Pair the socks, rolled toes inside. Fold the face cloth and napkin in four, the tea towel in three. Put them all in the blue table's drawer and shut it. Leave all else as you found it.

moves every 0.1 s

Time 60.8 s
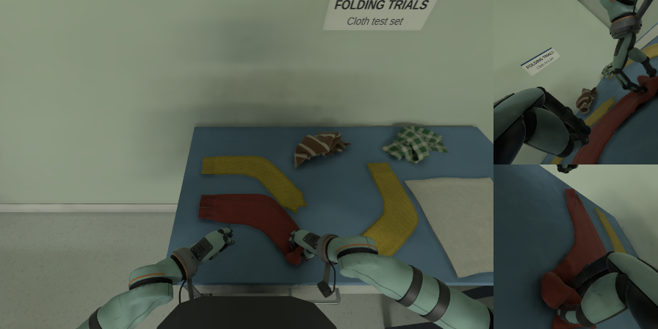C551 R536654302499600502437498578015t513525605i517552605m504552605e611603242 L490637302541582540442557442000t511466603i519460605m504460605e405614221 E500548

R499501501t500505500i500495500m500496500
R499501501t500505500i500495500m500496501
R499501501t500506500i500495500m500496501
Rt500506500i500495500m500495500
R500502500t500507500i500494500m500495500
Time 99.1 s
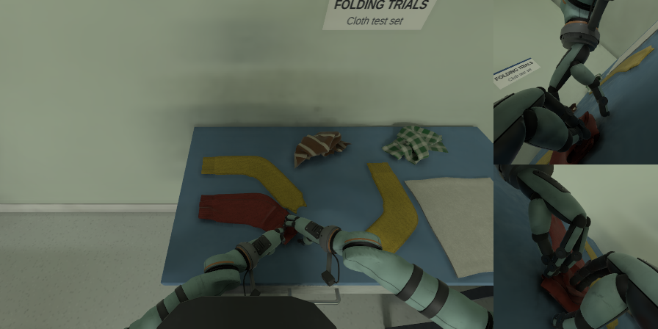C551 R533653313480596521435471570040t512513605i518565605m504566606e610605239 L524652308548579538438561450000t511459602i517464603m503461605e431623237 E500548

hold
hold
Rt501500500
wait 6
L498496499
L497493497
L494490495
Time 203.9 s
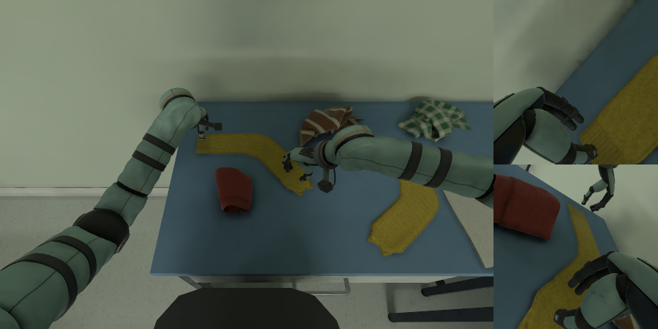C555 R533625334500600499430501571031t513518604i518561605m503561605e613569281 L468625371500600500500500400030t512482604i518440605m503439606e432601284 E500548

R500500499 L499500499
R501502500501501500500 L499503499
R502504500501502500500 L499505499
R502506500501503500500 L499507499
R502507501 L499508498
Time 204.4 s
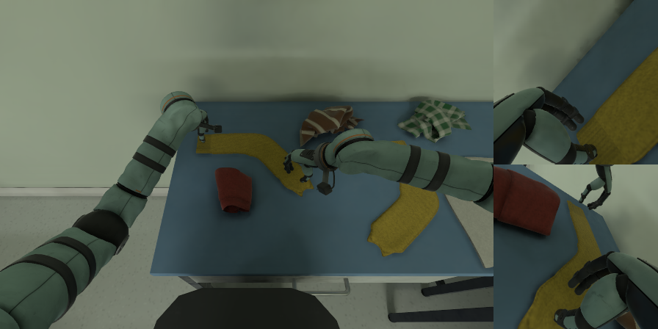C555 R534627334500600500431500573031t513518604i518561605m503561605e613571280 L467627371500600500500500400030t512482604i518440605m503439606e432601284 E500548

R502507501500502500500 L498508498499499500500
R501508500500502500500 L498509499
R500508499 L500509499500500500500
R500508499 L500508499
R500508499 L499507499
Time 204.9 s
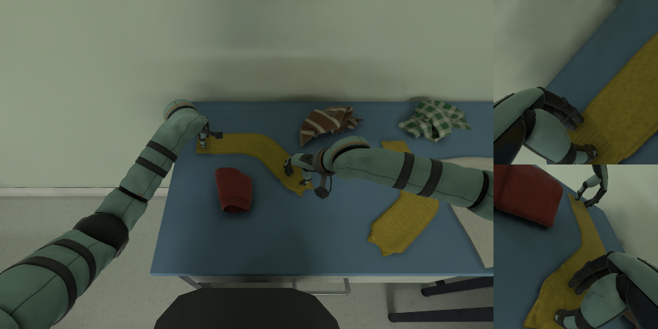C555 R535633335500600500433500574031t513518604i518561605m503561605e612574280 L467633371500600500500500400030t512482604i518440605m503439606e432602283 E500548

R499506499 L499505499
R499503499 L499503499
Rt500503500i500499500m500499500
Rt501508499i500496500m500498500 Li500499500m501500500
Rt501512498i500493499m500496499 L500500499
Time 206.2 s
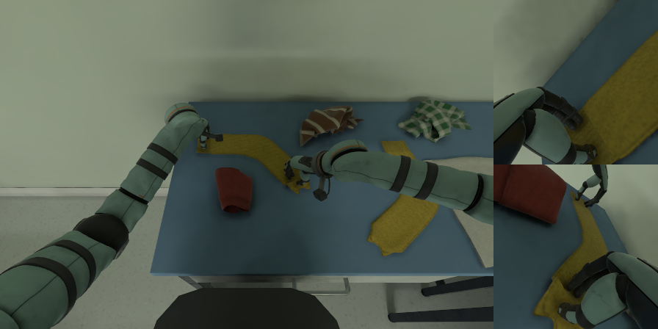C555 R535635335500600500433500574017t513526603i518555605m503556605e612575280 L467635371500600500500500400030t512482604i517439605m504440604e432602283 E500548

R499500501t501514496i500491497m500494499
R498500501t503527488i499482493m500490496 L499500499t500495500i501505500m500503501
R498500501t505532482i499478490m501487495 Lt500496500i501505500m500504501
R498499502t504526485 Lt500496500i500505500m500504500
R497498502i500481491 Lt500496500i500505500m500505500
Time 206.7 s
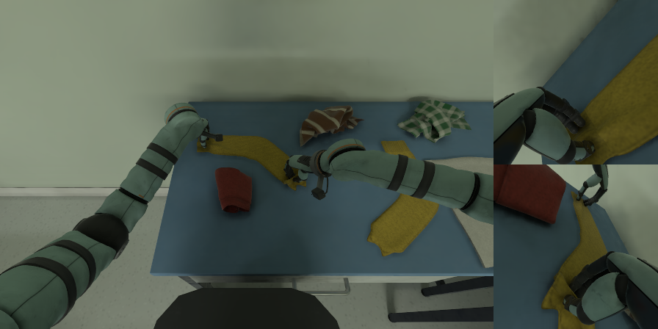C555 R534635336500600500433500574000t513536601i517548603m504548603e611575280 L467635371500600500500500400019t513477604i518445605m504445605e432602283 E500548

R497499501t504527484i499480490m500491496 Lt500496500i500505500m500505500
R498499501t504527483i500478489m500490496 Lt500496500i500505500m500505500
R498499501m500489496 Lt500496500i500505500m500505500
R498499501t504528483 Lt500495500i500505500m500505500
Rt504529482i499477489m499489495 Lt500495500i500506500m500505500
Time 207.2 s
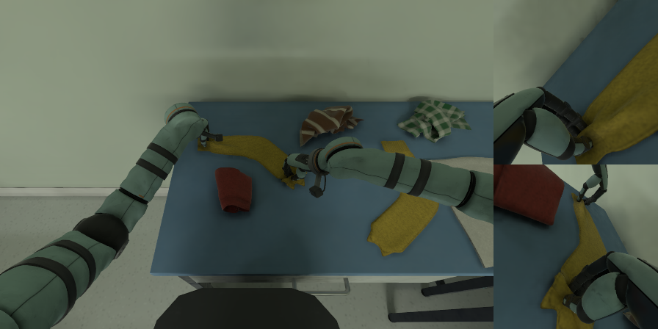C555 R533635337500600500433500574000t514536602i517548604m505547604e610575281 L467635371500600500500500400006t513472605i518453606m504453605e432602283 E500548

Ri499477488 Lt500495500i500506500m500505500
Rt505530481i499476488m500488494 Lt500494500i500506499m500505500
Lt500494500i500506498m500505500
Ri498476487 Lt500496499m500506499
R499500499t505531480 Lt501488496i499508497m500504498
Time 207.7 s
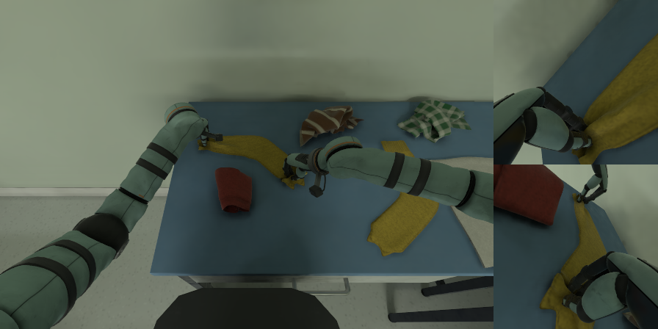C555 R533635337500600500433500574000t514536602i518548605m503546604e610575281 L467635371500600500500500400000t513469606i519458606m504458606e432602283 E500548

Ri498476487 Lt503473488i497518492m500508495
Lt505460477i495526485m501512492
Lt506458473i495527482m501513491
Lm502512492
hold
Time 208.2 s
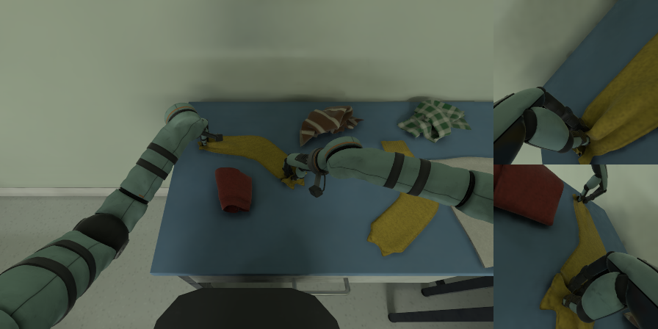C555 R533635337500600500433500574000t514536602i518548605m503546604e610576281 L467635371500600500500500400000t512466605i518461605m503460604e432602283 E500548

Lt507460474i495526483
hold
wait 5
R500496499 L500496499
R500491499 L500492498
R499485500 L500485498e497497503
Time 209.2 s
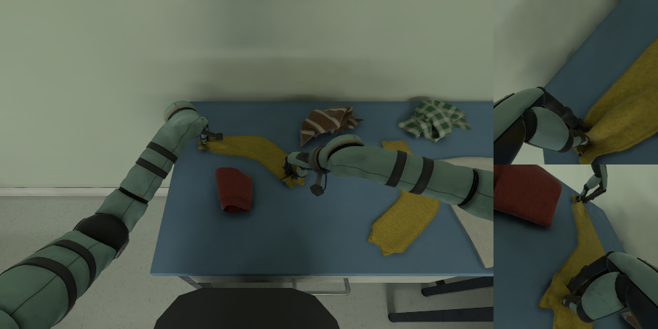C555 R533634337500600500433500574000t514536602i518548605m503545604e610575281 L467634370500600500500500400000t511465605i518461605m503460604e432602283 E500548

R499480499m501489494 L500480497
R500477498 L502478496
R500476497500501500500 L503477496500501500500
R501477495500502500500t505532480i498475487 L504476496500502500500
R503478493500503500500m503490495 L505477496500502500500
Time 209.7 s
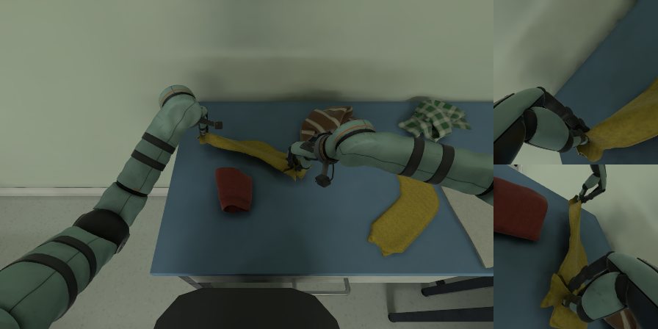C555 R534622336500600501434500575000t514536602i518548605m501545603e613568282 L468622369500600500498500400000t511465604i518461604m503460604e433601284 E500548

R503478491500503500500 L506478496500503500500
R504479490500503500500t505533479i498474486m503489495 L506479496500504500500
R504479489500504500500 L507479495500504500500
R504480488500504500500m503488494 L507479495500504500500m502513492
R505481488500504500500t505534478i498474485 L507481496500504500500
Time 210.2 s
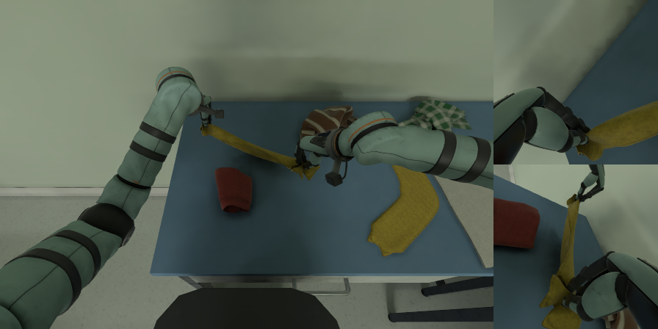C555 R536610330500600501440499580000t514535603i518547605m505544605e617561280 L473610367500600500491500400000t511465604i518461604m503459605e435599287 E500548

R504482489499504500500 L507483496500504500500
R503486491499504500500 L505486496500504500500
R502491494 L503490497
R500495496500501500500 L501494498500501500500
hold
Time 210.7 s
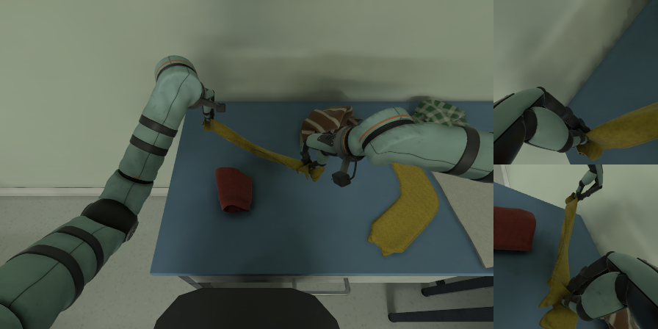C555 R538605327500600501444499583000t515535603i518547605m507545605e619557278 L475605366500600500486500401000t511465604i518461604m503459605e437597289 E500548

hold
hold
hold
hold
L499499498
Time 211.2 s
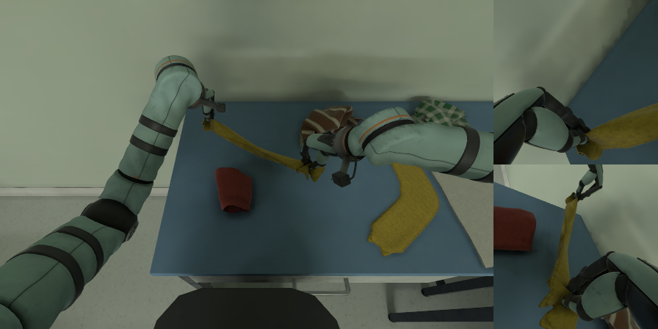C555 R538605327500600500444499583000t515535603i518547605m507545605e619557278 L475605366500600500486500401000t511465604i518461604m503459605e437597289 E500548

hold
hold
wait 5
B501494492
B503481475
L503498499 B504468459
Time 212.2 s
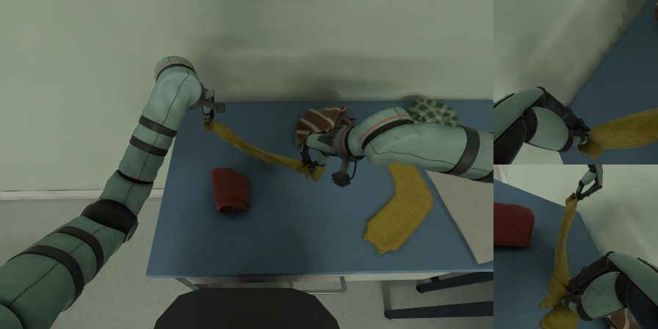C555 R538605327500600500444500583000t515535603i518547605m507545605e624557277 L476605366500600500486500401000t511465604i518461604m503459605e442597290 E500548

B505462450
B505462450
B504470462
B502484480
hold
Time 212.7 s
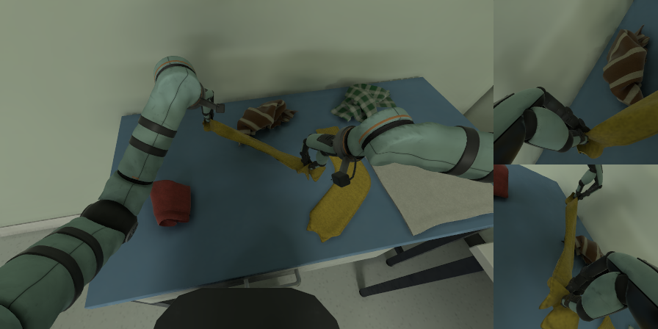C555 R536606326498600500444499583000t515535603i518547605m507545605e615557277 L473605365499600500486500401000t511464604i518462604m503459605e433597288 E500548

B500500498
B500499498
B501497496
B501496495
B501495494
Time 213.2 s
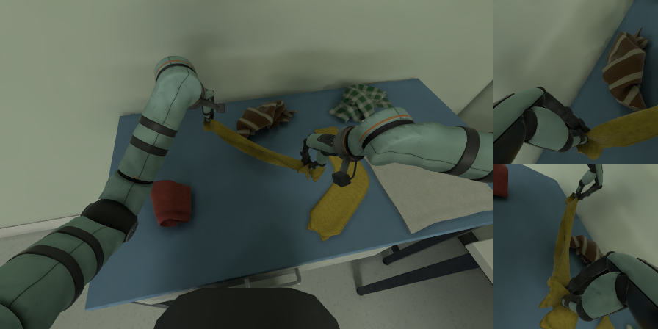C555 R538605327500600500444499583000t515535603i518547605m507545605e619557278 L475605366500600500486500401000t511464604i518462604m503459605e437597288 E500548

B501494493
B501493491
B501493490
B501492489
B501491489
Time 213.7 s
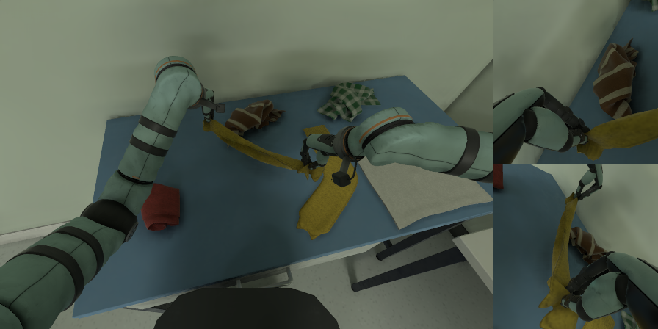C555 R538605327500600500444499583000t515535603i518547605m507545605e620557278 L475605366500600500486500401000t511464604i518462604m503459605e437597288 E500548

B502491488
B502491487
B501490487
B501489487
B502490486
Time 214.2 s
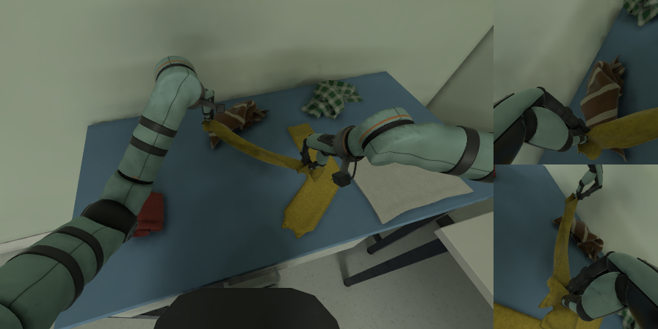C555 R538605327500600500444499583000t514535603i518547605m507545605e619557278 L475605366500600500486500401000t510463604i518462604m503458605e437597288 E500548

B502490486
B502489487
Lm502515491 B502490487
B501491487
B501490487
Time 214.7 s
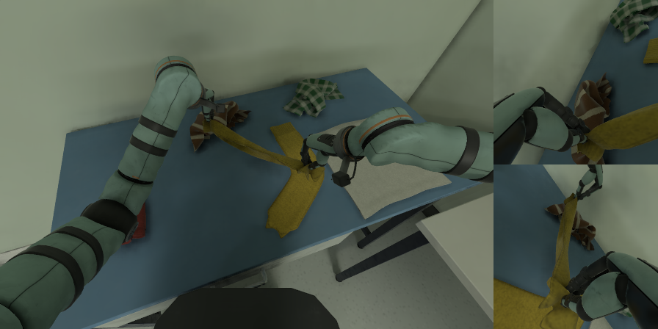C555 R538605327500600500444499583000t514535603i518547605m507545605e619557278 L475605366500600500486500401000t511463604i518462604m503458606e437597288 E500548

B501491488
B501492489
B501492490
B502492491
B501494492
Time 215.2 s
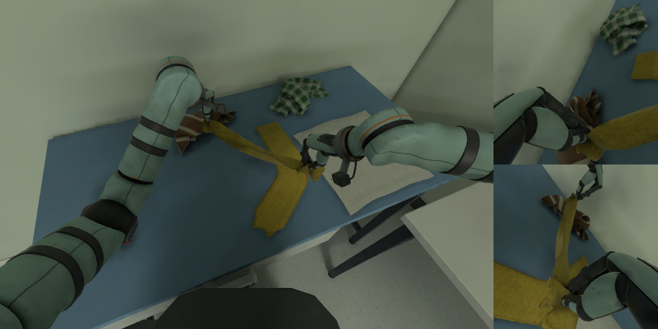C555 R538605327500600500444499583000t514535603i518547605m507545605e620557278 L475605366500600500486500401000t511463604i518462604m503458606e437597289 E500548

B501495492
B501495494
B501496495
B500497496
hold
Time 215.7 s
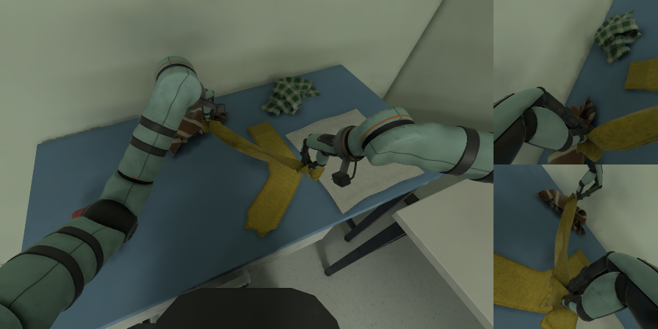C555 R538605327500600500444499583000t514535603i518547605m507545605e619557278 L475605366500600500486500401000t510463604i518462604m503458606e437597288 E500548

hold
hold
B500500499
B500499498
hold
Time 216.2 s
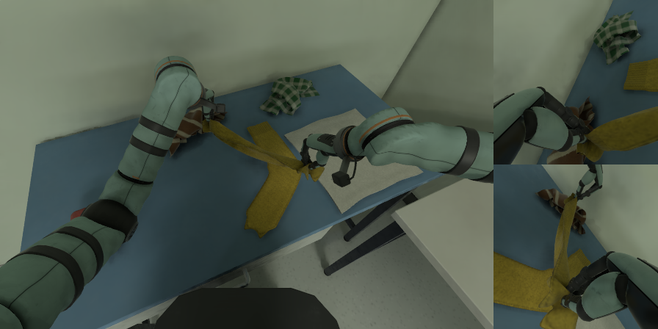C555 R538605327500600500444499583000t514535603i518547605m507545605e620557278 L475605366500600500486500401000t510463604i518462604m503458606e437597288 E500548

B501498498
B501498497
B500498497
B500497497
B501497497
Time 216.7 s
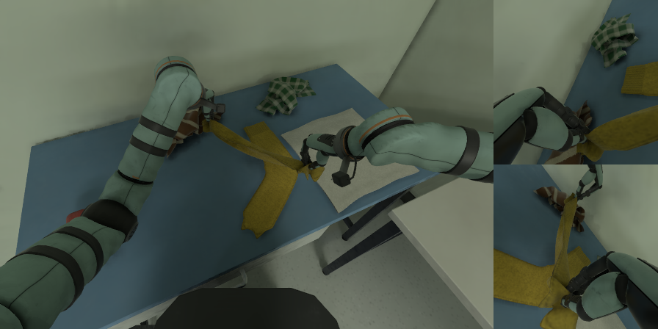C555 R538605327500600500444500583000t514535603i518547605m507545605e620557278 L475605366500600500486500401000t510463604i518462604m503458606e437597288 E500548

B501497496
B500497495
B500496495
B501496495
B501496495
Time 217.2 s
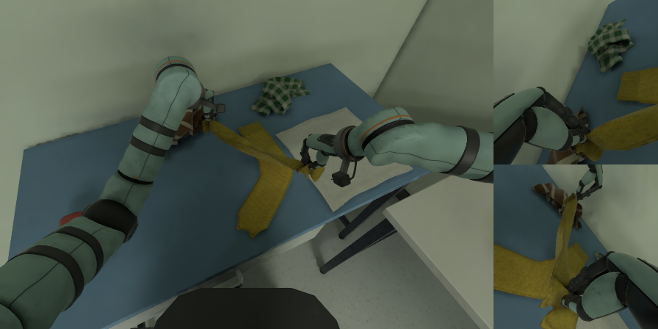C555 R538605327500600500444499583000t514535603i518547605m507545605e619557278 L475605366500600500486500401000t510463604i518462604m503458606e437597289 E500548

B501496494
B501495494
B498504505
B496509513
B497508512
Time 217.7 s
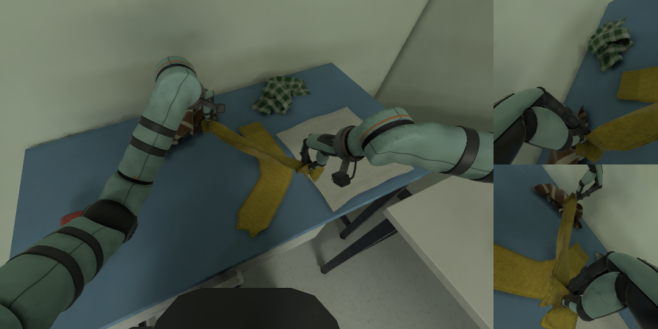C555 R537605327499600500444499583000t514535603i518547605m507545605e617557278 L474605365499600500486500401000t510463604i518462604m503458606e434597287 E500548

hold
hold
hold
hold
Li495523484
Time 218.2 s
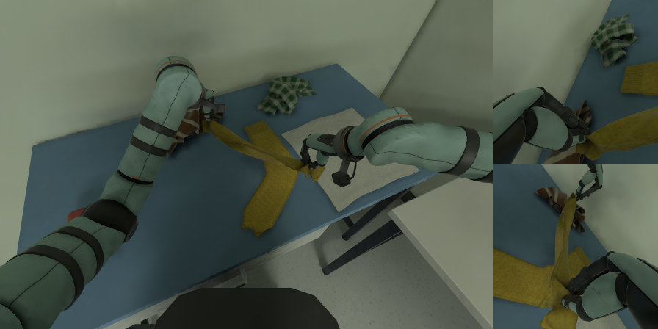C555 R537605327499600500444499583000t514535603i518547605m507545605e618557278 L475605366499600500486500401000t509463604i518463604m503456607e436597288 E500548

hold
Lm502518489
L499499499
Lt511466477i496520486
hold
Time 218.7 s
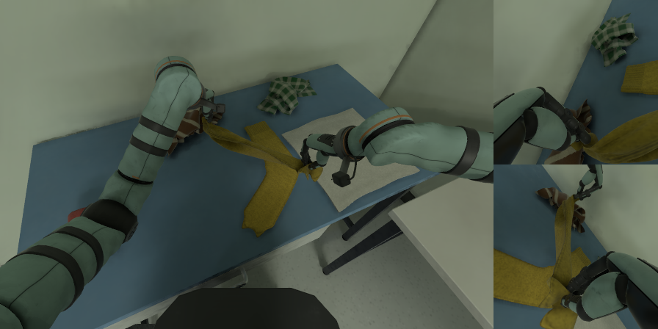C555 R538605327500600500444499583000t514535603i518547605m507545605e619557278 L475605366500600500486500401000t506456601i516473598m502452609e437597288 E500548

Lt512471480i498511492
hold
Lt511473481
Li498512491
hold
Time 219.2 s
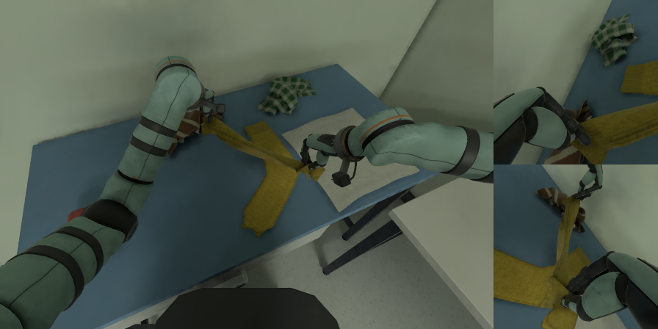C555 R538605327500600500444499583000t514535603i518547605m507545605e619557278 L475605366500600500486500401000t506454600i516473599m502451609e437597288 E500548

hold
hold
hold
hold
hold
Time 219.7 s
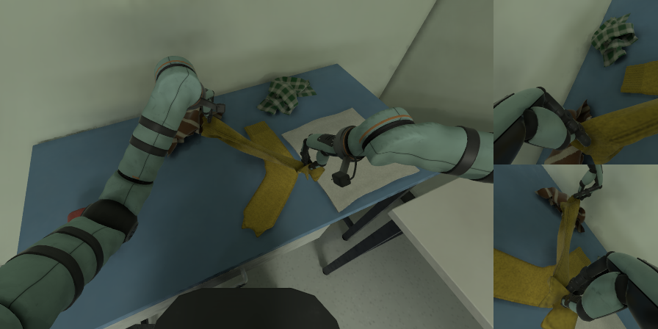C555 R538605327500600500444499583000t514535603i518547605m507545605e619557278 L475605366500600500486500401000t506454600i516474598m502451609e437597288 E500548

hold
hold
hold
hold
hold
B499499500
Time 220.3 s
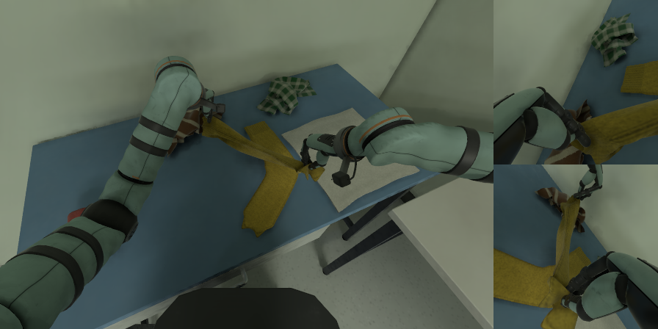C555 R538605327500600500444499583000t514535603i518547605m507545605e619557278 L475605366500600500486500401000t506454600i516474598m502451609e437597288 E500548

Li498510492 B492492500
B483483500
B478477500
B479478500
B487486500
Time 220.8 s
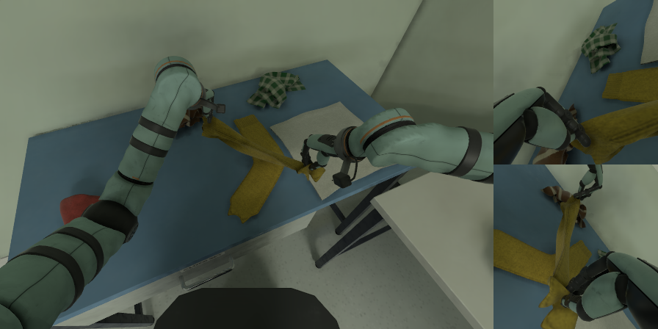C555 R537605327499600501444499583000t514535603i518547605m507545605e617557280 L474604366499600501486501401000t506454600i516474598m502451609e434598291 E500548

B498491496
B507484485
B514470472
B518460464
B518458462
